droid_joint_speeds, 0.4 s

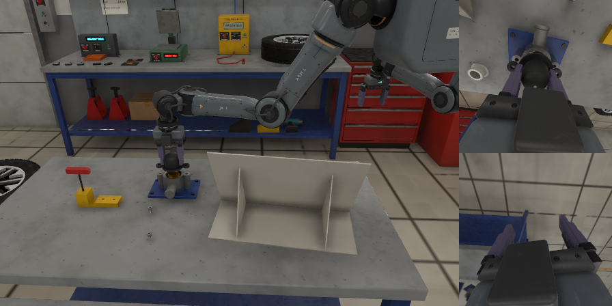R joints 15 -3 -8 91 -3 -100 11, 526 -170 1021, 9 1 -100, 0 -100 -1, 94. L joints 10 24 55 69 47 -97 62, 238 725 981, 0 -1 -100, 23 97 -1, 53. Torso joints 638. Base. Camera -823 692 1554, 87 -14 -47, -17 -99 -2

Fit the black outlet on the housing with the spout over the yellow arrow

[0.00, 0.00, 0.00, 0.00, 0.00, 0.00, 0.00, 0.00, 0.05, -0.05, 0.08, -0.05, -0.03, 0.13, -0.05, 0.55, 0.000, 0.000, 0.000, 0.000]
